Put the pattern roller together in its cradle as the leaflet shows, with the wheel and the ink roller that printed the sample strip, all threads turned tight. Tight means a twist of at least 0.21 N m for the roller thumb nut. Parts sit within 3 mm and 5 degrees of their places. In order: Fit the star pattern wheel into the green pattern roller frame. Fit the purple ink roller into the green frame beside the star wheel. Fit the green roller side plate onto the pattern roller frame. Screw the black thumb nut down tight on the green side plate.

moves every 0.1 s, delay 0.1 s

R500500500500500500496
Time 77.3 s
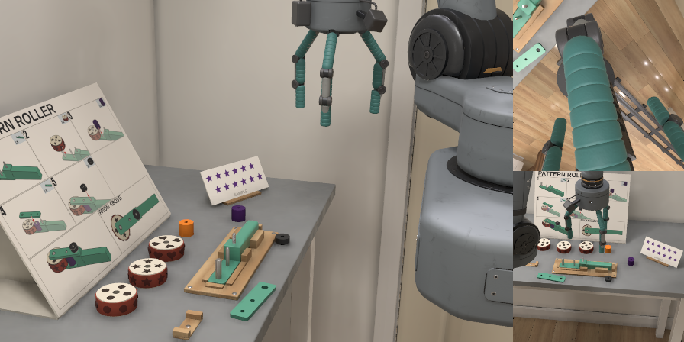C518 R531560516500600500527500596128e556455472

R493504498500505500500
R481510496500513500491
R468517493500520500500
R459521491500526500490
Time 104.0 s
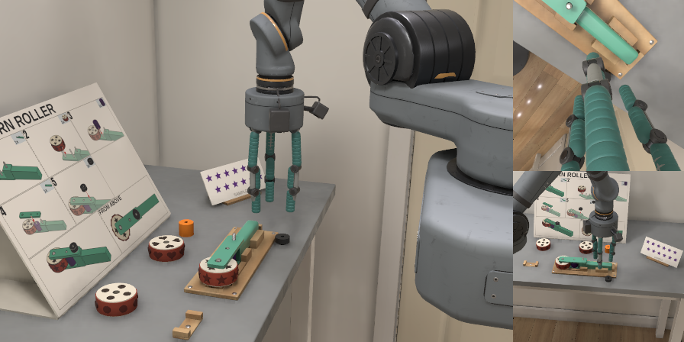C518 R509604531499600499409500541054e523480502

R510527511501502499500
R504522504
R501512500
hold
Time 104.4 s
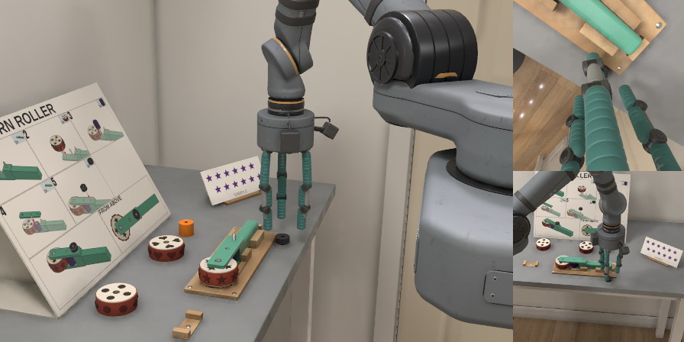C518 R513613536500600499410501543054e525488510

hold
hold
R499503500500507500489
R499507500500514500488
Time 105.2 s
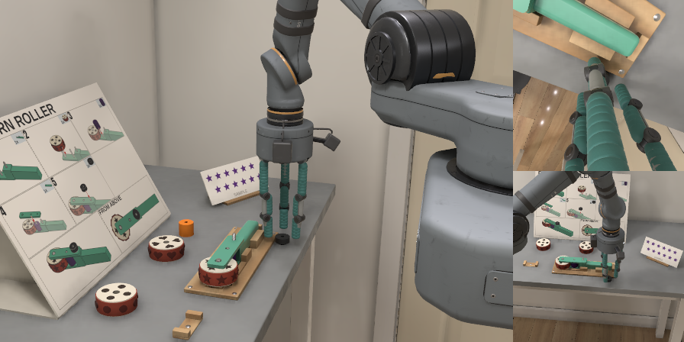C518 R512618536500600500419500558042e524492511

R501506500500501500500
hold
hold
R500500500500499500479
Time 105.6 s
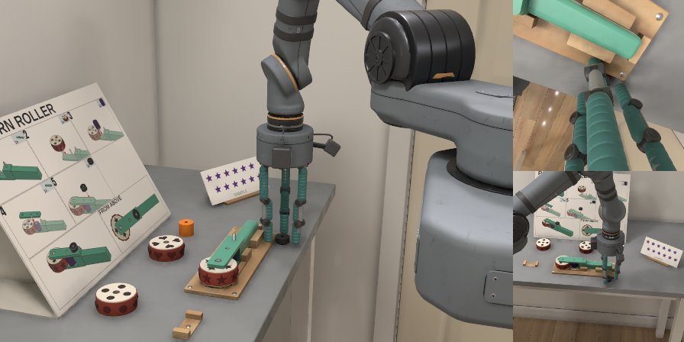C518 R512620536500600500420500560042e523494512

R499500500
R499500500500500500500
hold
hold
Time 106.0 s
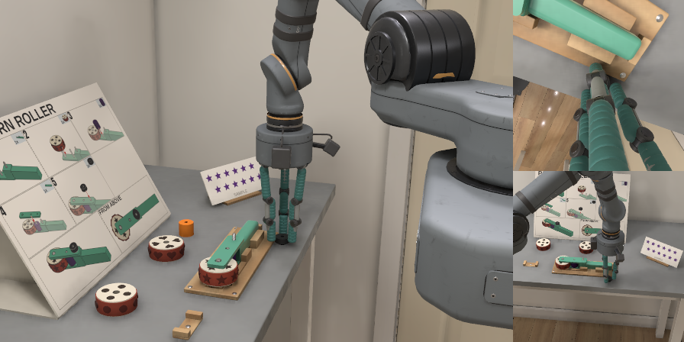C518 R512620536500600500420501559027e523494512

hold
hold
R500500500500500500493
R500500500500500500504
hold
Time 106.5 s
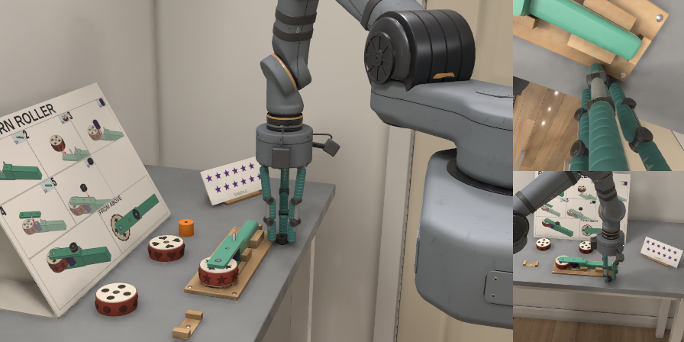C518 R512620536500600500420500559026e523494512

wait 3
R500486500
R499470499
R495460494500497500500
R488459487500494500500
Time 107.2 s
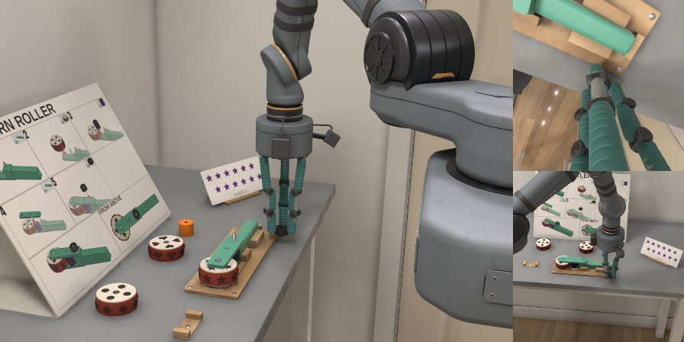C518 R512614536500600500420500559026e524489509

R476472476499489500500
R465489466499484499500
R462498462500483499500
R465501465500484500500
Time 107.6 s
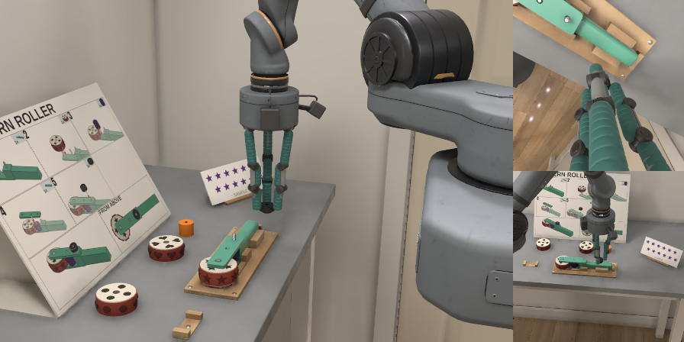C518 R503602526500600500411500546026e519479498

R475505475499488500500
R486508485499493500500
R494506494
hold
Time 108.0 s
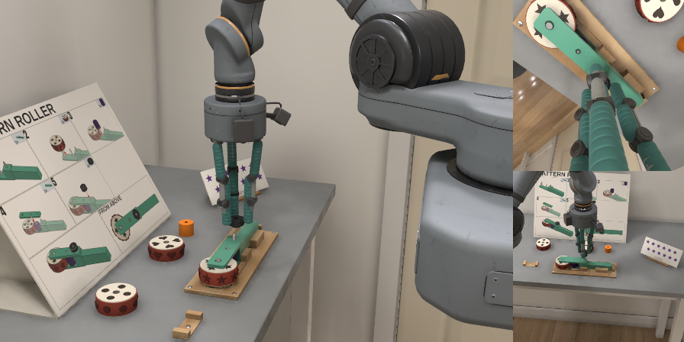C518 R492603515501600500405501530026e510479492

R500500499
R500500500
hold
R500502500
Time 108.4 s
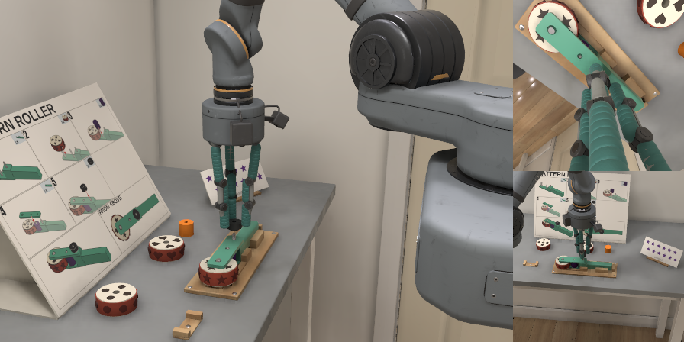C518 R491604514501600500404501529026e509479492

R500504500
R500505500
R500505500
R500504500
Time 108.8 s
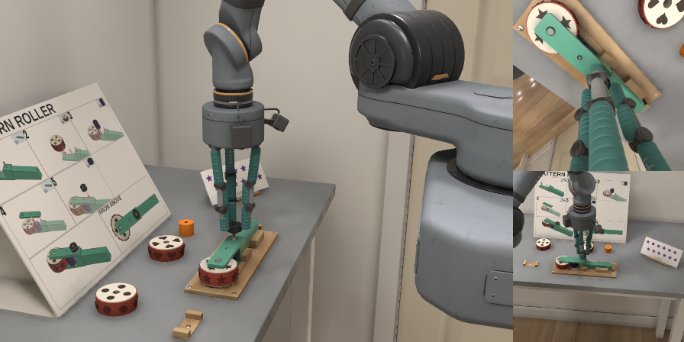C518 R491606514501600500404501529026e509480492

R500504500
R500505500
R500504500
R500502500
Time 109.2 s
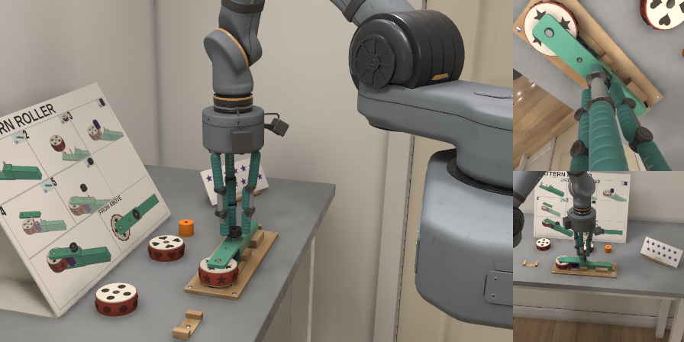C518 R491608514501600500404501529026e508482493

R500500500
hold
hold
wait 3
R500500500500522500500
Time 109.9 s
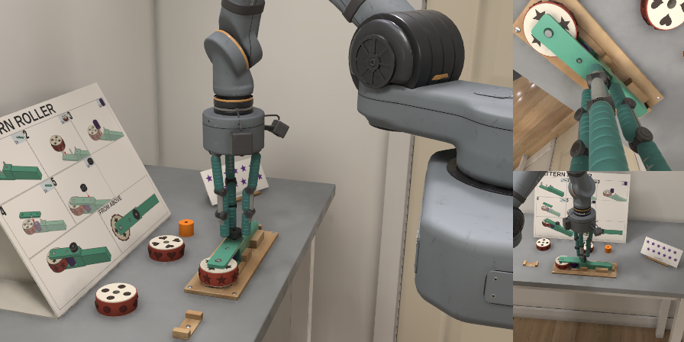C518 R491608514501600500404501529026e508482493

R500500500500544500500
R500500500501551500500
R500500500501552499500
R500500500500552499500
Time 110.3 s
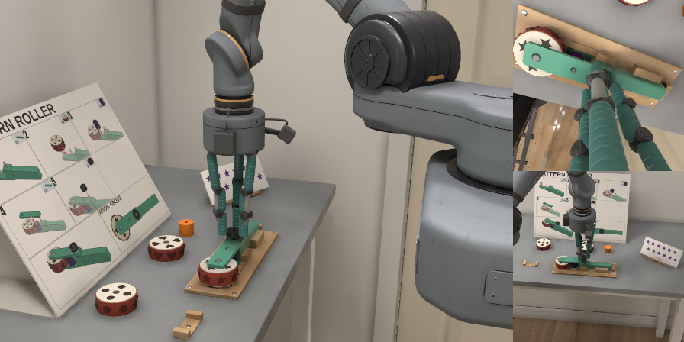C518 R491608514500600500432500573026e508482493

R500500500500552500500
R500500500501552500500
R500500500500552500500
R500500500500552500500
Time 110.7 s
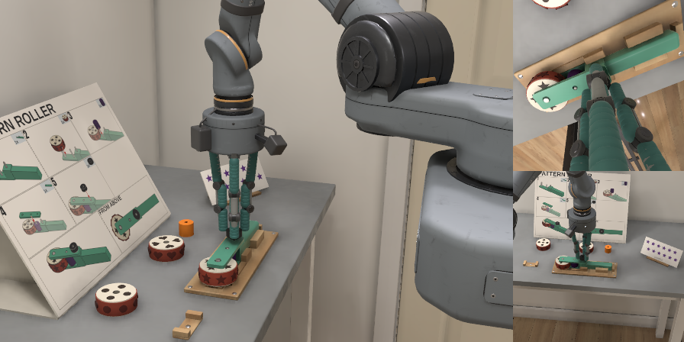C518 R491608514500600500494500600026e507482491

R500500500500552500500
R500500500500552500500
R500500500501552499500
R500500500500552499500
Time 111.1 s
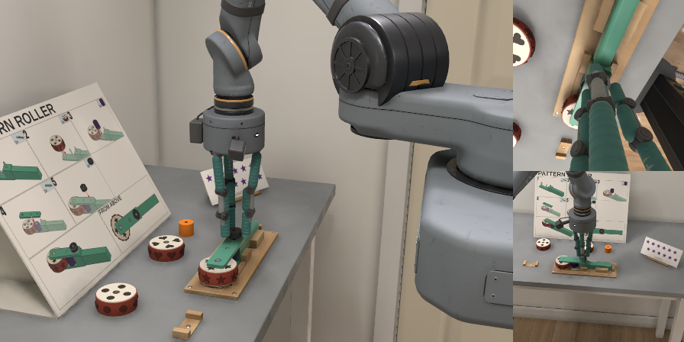C518 R491608514500600500567500574026e507483490

R500500500500552500500
R500500500501552500500
R500500500501552500500
R500500499500552500500
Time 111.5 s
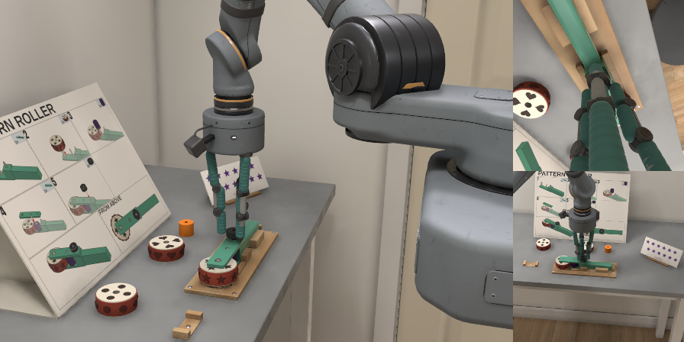C518 R491608514500600500600500503026e506484488

R500500500500550499500
R500500500500537499500
R500500500501524500500
R500500500501518500500
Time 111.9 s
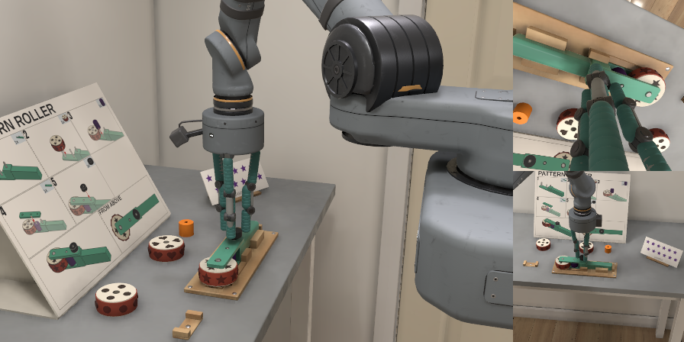C518 R491608514501600499572499431026e506485486

R500500500500518500500
R500500500500517499500
R500500500500519499500
R500500500500532500500
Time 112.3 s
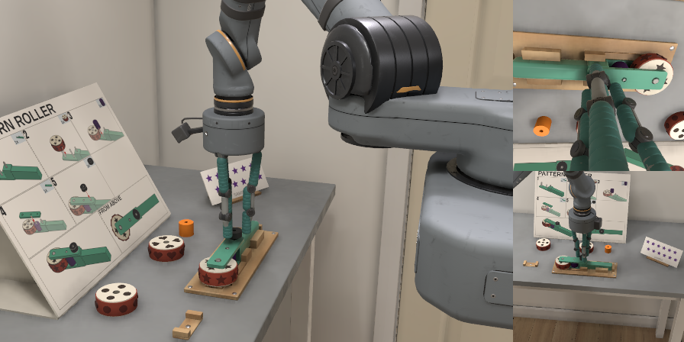C518 R491608514501600500550500414026e506486485

R500500500501546500500
R500500500501551500500
R500500500500552500500
R500500500500552499500
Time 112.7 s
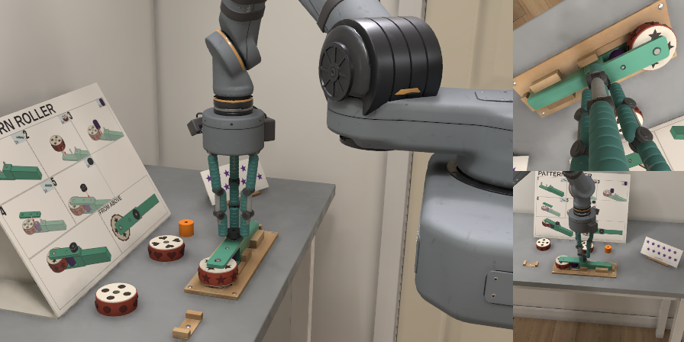C518 R491608514500600500491500400026e506487483

R500500500500548499500
R500500500500530500500
R500500500500511500500
hold
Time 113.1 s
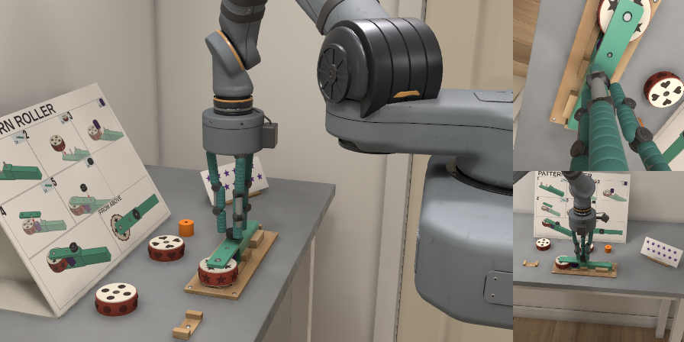C518 R491608514500600500433500426026e506488482

hold
R500500500500500500513
hold
hold
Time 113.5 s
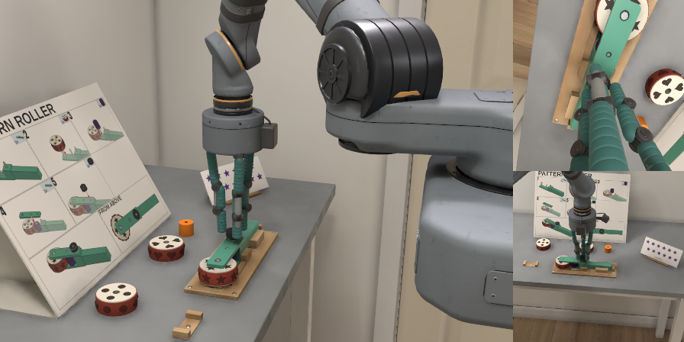C518 R491608514501600500431500427026e506488482

hold
hold
hold
R500500500500497500500
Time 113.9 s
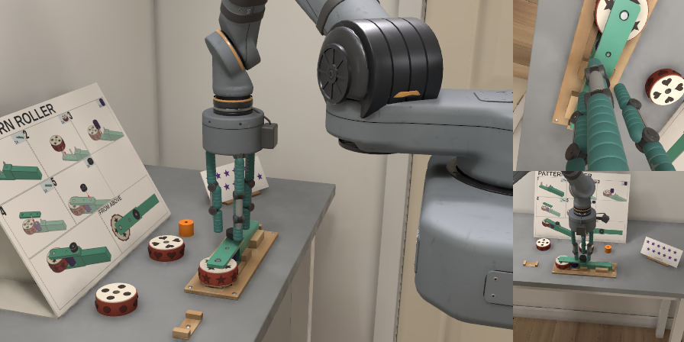C518 R491608514501600500431500427039e506488482

R500500500500483500500
R500501500500467500500
R500501500500458500500
R500500500500455500500
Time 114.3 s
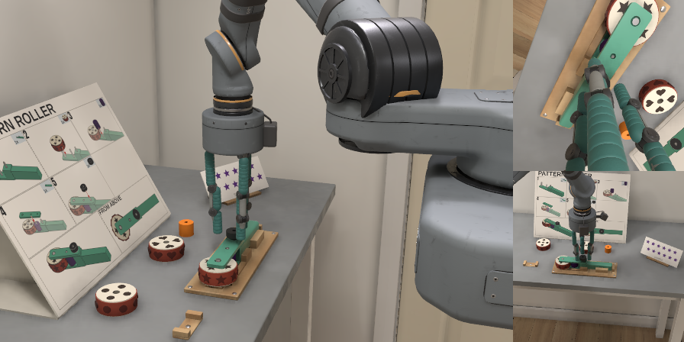C518 R491608514501600500452500412039e506488482

R500500500500454501500
R500500499500453501500
R500501500500453500500
R500501500500454500500
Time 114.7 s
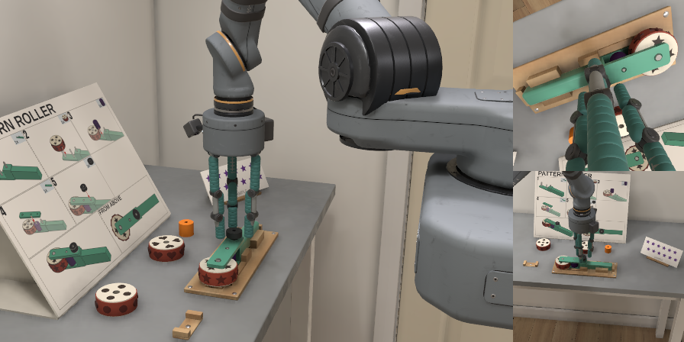C518 R491608514500600501520501402039e506486484

R500500500500454500500
R500500500500454500500
R500500500500453500500
R500501500499453500500
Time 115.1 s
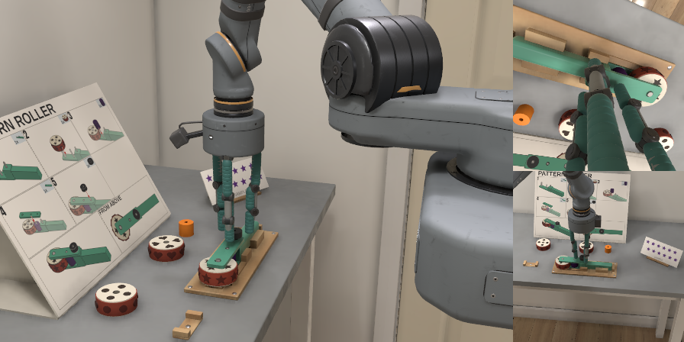C518 R491609514500600501579500439039e506485485

R500501500499453500500
R500500500500453500497
R500500500500454500500
R500501500500454500500
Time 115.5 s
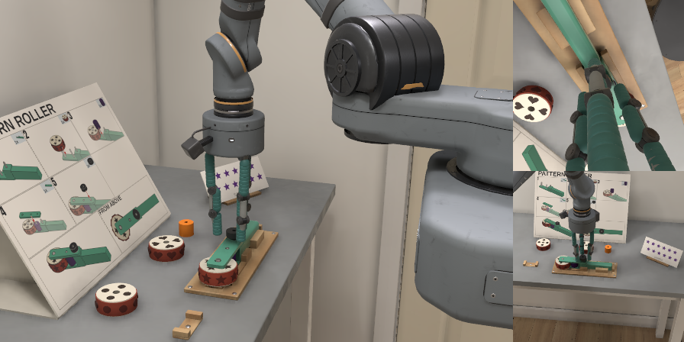C518 R491609514500600501600500506039e506484488

R500501500500454500500
R501500500499453500500
R500500500499453500500
R500500500500454500500
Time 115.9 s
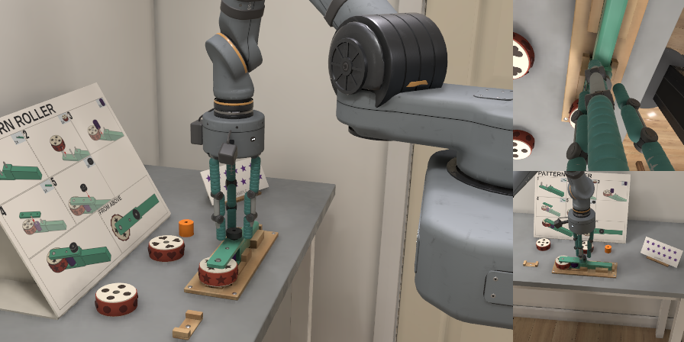C518 R491609514500600500571500570036e506484490

R500500500500454500500
R500501500500454500500
R500501500500453500500
R500500500500453500500
